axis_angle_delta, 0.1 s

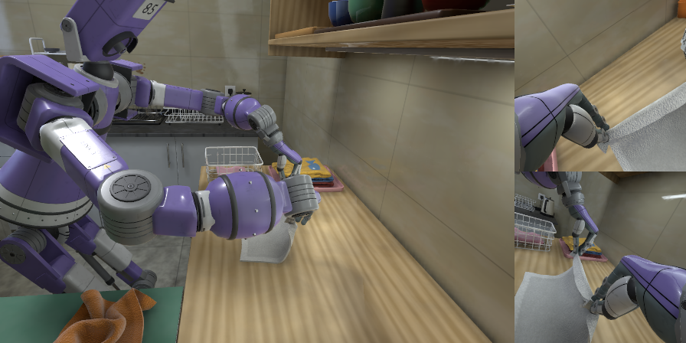R 595 -158 125, -6 38 -92, 55 78 29, 0, tips 17 38 125, 22 53 126, 4 49 125, -13 47 122. L 605 50 126, -8 -12 -99, -99 10 7, 0, tips 15 -39 125, 22 -52 126, 1 -51 125, -13 -47 122. Base. Camera 449 -821 528, 6 92 -38, 100 -5 4

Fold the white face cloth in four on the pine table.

right position: 0.8 0.0 -0.6; rotation: -0.55 -0.71 -0.44 1.0; thumb: 0.4 4.3 -2.6; index: -0.4 -3.0 -1.5; middle: 0.1 -1.3 -0.8; ring: 0.0 0.0 0.0
left position: 1.0 0.0 -0.7; rotation: 0.21 -0.98 0.00 1.1; thumb: 0.7 -4.3 -2.5; index: -0.4 2.9 -1.5; middle: 0.4 1.3 -0.7
base: 0.0 0.0 0.0
